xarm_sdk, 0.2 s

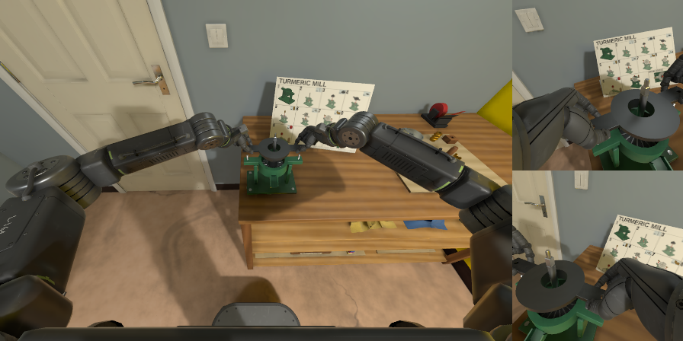R 591 -140 196, 0 54 -84, 100 2 1, 11, tips 13 24 104, 12 57 105, 5 38 53, -8 36 47, -19 35 42. L 588 18 196, 2 -52 -85, -100 -2 -2, 12, tips 13 -23 104, 12 -57 105, 6 -38 53, -9 -36 47, -18 -35 43. Base. Head 0 49. Camera 140 -1 598, 65 0 -76, 0 -100 0
right.set_servo_cartesian([591.1, -139.8, 195.7, 179.1, -32.4, 91.7])
right.set_gripper_position(118)
right.move_thumb(13.0, 23.7, 103.8)
right.move_index(12.2, 57.3, 105.3)
right.move_middle(5.5, 37.6, 52.6)
right.move_ring(-8.2, 35.9, 46.8)
right.move_little(-18.6, 34.9, 42.3)
left.set_servo_cartesian([587.5, 18.2, 196.2, -178.9, -31.5, -89.5])
left.set_gripper_position(123)
left.move_thumb(13.4, -23.3, 104.1)
left.move_index(12.3, -56.9, 105.1)
left.move_middle(5.7, -38.2, 52.8)
left.move_ring(-8.9, -35.8, 47.3)
left.move_little(-18.4, -34.6, 43.1)
base.move(0.0, 0.0, 0.0)
head.move(0.0, 48.7)

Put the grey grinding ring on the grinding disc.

right.set_servo_cartesian([590.1, -140.1, 177.4, 179.1, -32.4, 91.5])
right.set_gripper_position(0)
right.move_thumb(19.3, 60.8, 83.7)
right.move_index(21.7, 15.7, 80.3)
right.move_middle(5.5, 37.6, 52.5)
right.move_ring(-8.3, 36.0, 46.7)
right.move_little(-18.4, 34.9, 42.3)
left.set_servo_cartesian([586.7, 18.9, 177.4, -178.8, -31.5, -89.0])
left.set_gripper_position(0)
left.move_thumb(18.7, -61.5, 83.6)
left.move_index(20.8, -16.2, 81.0)
left.move_middle(5.7, -38.2, 52.7)
left.move_ring(-8.6, -35.6, 47.1)
left.move_little(-18.0, -34.6, 43.1)
head.move(0.1, 48.7)
